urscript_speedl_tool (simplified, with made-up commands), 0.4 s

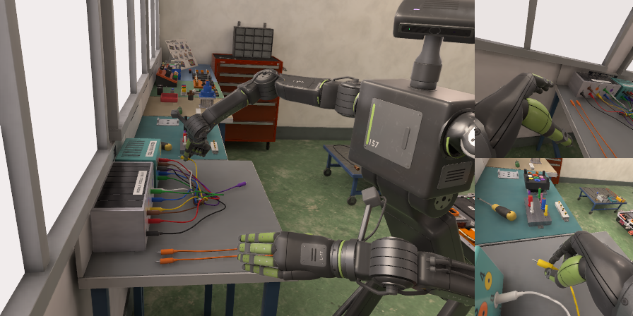R -155 545 1389, -40 89 20, 44 -1 90, 2, tips 16 34 124, 16 57 125, 6 44 66, -10 41 58, -21 40 53. L 90 411 621, -34 53 77, 94 23 26, 96, tips 15 12 123, 21 -106 124, 4 -106 125, -13 -107 122, -28 -104 102. Base. Camera 602, 2 36 93, 100 -6 0

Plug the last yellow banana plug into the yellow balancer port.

right: speedl(in_tool([0.030, -0.022, -0.028, 0.33, 0.00, -0.63]), a=5)
right: rq_move(254)
right: set_thumb([0.000, 0.000, 0.000])
right: set_index([0.000, 0.002, 0.002])
right: set_middle([0.000, 0.003, -0.003])
right: set_ring([0.000, 0.001, -0.002])
right: set_little([0.000, 0.000, 0.000])
left: speedl(in_tool([0.000, 0.000, 0.000, 0.00, 0.00, 0.00]), a=5)
left: rq_move(0)
left: set_thumb([0.000, 0.000, 0.000])
left: set_index([0.000, 0.000, 0.000])
left: set_middle([0.000, 0.000, 0.000])
left: set_ring([0.000, 0.000, 0.000])
left: set_little([0.000, 0.000, 0.000])
set_base([0.000, 0.000, 0.000])
